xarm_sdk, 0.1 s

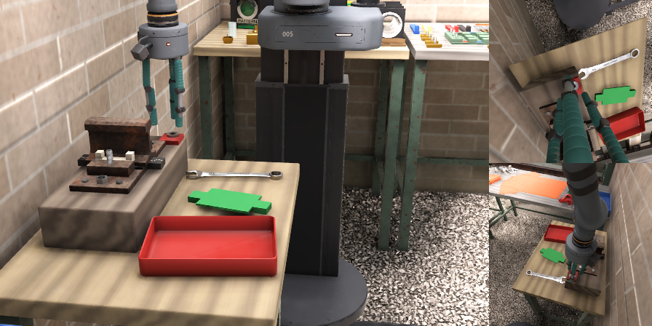R 374 -264 132, -1 0 -100, -41 91 0, 50. Base. Camera 1583 81 521, -92 -14 -37, -14 99 -1
arm.set_servo_cartesian([374.0, -264.3, 131.8, 179.9, -0.4, -155.6])
arm.set_gripper_position(335)
base.move(0.0, 0.0, 0.0)

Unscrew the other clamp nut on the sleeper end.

arm.set_servo_cartesian([410.1, -282.0, 160.3, 179.9, -0.4, -171.8])
arm.set_gripper_position(225)
